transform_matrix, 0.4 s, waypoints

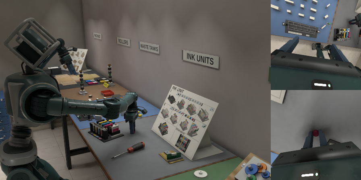R 549 -37 15, 0 0 -100, -65 -76 0, 20. L 316 387 319, 33 -16 -93, -2 -99 16, 110. Base. Camera -49 -1510 703, 38 89 -27, 92 -40 -4
right matrix: 0.763 -0.646 0.001 0.549 -0.646 -0.763 0.003 -0.037 -0.001 -0.003 -1.000 0.015; gripper: 0.020
left matrix: 0.945 -0.025 0.325 0.316 0.028 -0.987 -0.158 0.387 0.325 0.158 -0.932 0.319; gripper: 0.110
base: 0.000 0.000 0.000

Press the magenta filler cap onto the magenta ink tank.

right matrix: 0.762 -0.647 0.002 0.545 -0.647 -0.762 0.003 -0.036 -0.001 -0.003 -1.000 0.024; gripper: 0.009
